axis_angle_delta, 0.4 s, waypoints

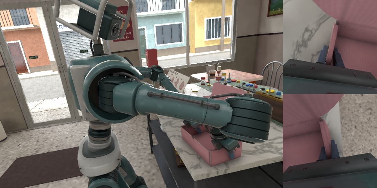R 484 -188 29, 41 1 -91, 2 -100 0, 9. L 481 45 22, 47 14 -87, 3 -99 -15, 19. Base. Camera 14 -673 530, 22 93 -30, 96 -26 -11

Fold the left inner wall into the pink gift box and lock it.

right position: 0.1 0.1 -1.3; rotation: 0.82 0.05 0.58 0.9; gripper: 2.0
left position: 0.0 -0.1 -1.4; rotation: 0.68 -0.72 0.13 1.3; gripper: 1.9
base: 0.0 0.0 0.0
